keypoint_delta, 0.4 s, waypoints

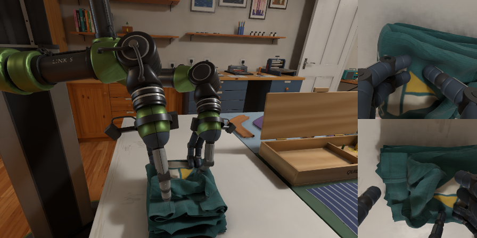R -31 246 303, 11 99 6, -26 -3 97, 92, tips 0 -54 146, 12 52 146, -12 56 147. L 59 292 391, -15 98 -11, 27 -6 -96, 14, tips 0 16 146, 12 -15 146, -12 -15 147. Base. Camera 362, 1 37 93, 100 -3 0

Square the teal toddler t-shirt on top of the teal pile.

R493499521499498513507501483t500508500i500492500m500491500 L500500500499501504501500496t500500500i500499500m500500500 B500500500
